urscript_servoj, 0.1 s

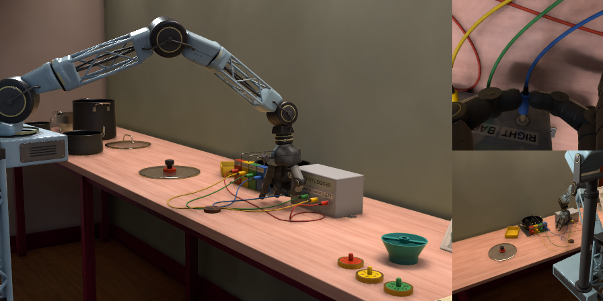R joints 31 63 10 66 -20 50 -101, 829 -400 42, 1 -12 -99, 5 99 -12, 6, tips 0 -19 158, 30 103 173, 0 11 159, -30 95 176. Torso joints 539. Camera -657 -1929 559, 61 77 -17, 78 -62 0
servoj([0.5390, 1.0993, 0.1799, 1.1528, -0.3567, 0.8650, -1.7543])
rq_move(244)
set_thumb([0.000, -0.019, 0.158])
set_index([0.030, 0.103, 0.173])
set_middle([0.000, 0.011, 0.159])
set_ring([-0.030, 0.095, 0.176])
set_torso([0.539])

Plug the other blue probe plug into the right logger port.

servoj([0.5545, 1.0860, 0.1954, 1.1857, -0.3656, 0.8060, -1.7893])
rq_move(255)
set_thumb([0.000, -0.011, 0.153])
set_index([0.030, 0.108, 0.170])
set_middle([0.000, -0.002, 0.151])
